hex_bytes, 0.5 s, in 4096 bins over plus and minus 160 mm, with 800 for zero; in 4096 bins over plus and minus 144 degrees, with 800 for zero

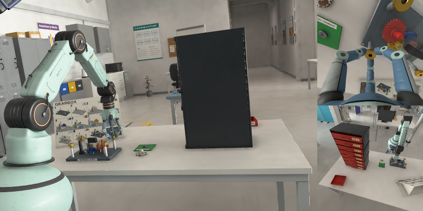R -289 380 1521, 0 100 0, -95 0 31, 21, tips 0 -18 146, 17 9 145, -15 10 146. Base. Camera 472, -2 16 99, 99 12 0

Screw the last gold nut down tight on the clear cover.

7F87FA801804800B89F4D800800800800800800800800800800800800
